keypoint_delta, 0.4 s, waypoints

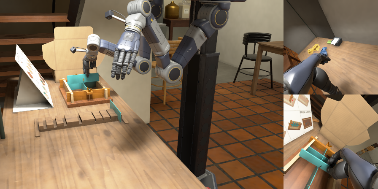R -301 445 1550, -2 100 4, -37 -5 93, 0, tips 15 40 124, 24 53 125, 7 53 125, -9 40 59, -20 37 55. L -73 257 961, -15 99 4, 17 -2 99, 96, tips 15 12 123, 21 -106 124, 4 -106 125, -13 -107 122, -28 -104 102. Base. Camera 1328, 1 34 94, 100 -3 0

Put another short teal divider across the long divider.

R500510500500500500500500500t502518493i497491496m499492496r500500500l501500500 L500500500500500499500500499 B501500500
